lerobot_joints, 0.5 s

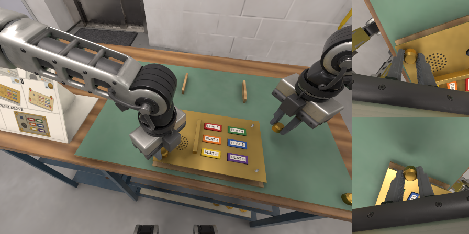R joints 107 68 -117 125 -91 77 -60, 351 -270 96, 0 0 -100, -90 -44 0, 24. L joints 94 20 -107 123 -95 75 149, 294 33 66, 0 0 -100, 72 -69 0, 24. Torso joints 425. Base. Head 0 53. Camera 114 0 449, 60 0 -80, 0 -100 0
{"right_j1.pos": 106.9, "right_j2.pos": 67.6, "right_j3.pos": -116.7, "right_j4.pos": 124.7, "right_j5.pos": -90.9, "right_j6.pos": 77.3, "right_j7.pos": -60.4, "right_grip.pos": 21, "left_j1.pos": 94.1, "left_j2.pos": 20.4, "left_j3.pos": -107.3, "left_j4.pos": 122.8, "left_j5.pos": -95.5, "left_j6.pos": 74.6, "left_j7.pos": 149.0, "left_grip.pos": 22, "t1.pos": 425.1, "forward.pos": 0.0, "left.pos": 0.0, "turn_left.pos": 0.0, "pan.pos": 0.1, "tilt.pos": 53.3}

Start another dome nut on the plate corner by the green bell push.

{"right_j1.pos": 106.0, "right_j2.pos": 61.4, "right_j3.pos": -115.7, "right_j4.pos": 122.0, "right_j5.pos": -89.7, "right_j6.pos": 76.0, "right_j7.pos": -105.9, "right_grip.pos": 1, "left_j1.pos": 94.0, "left_j2.pos": 20.4, "left_j3.pos": -107.4, "left_j4.pos": 122.7, "left_j5.pos": -95.6, "left_j6.pos": 74.5, "left_j7.pos": 149.0, "left_grip.pos": 0, "t1.pos": 424.5, "forward.pos": 0.0, "left.pos": -0.1, "turn_left.pos": 0.0, "pan.pos": 0.1, "tilt.pos": 53.3}
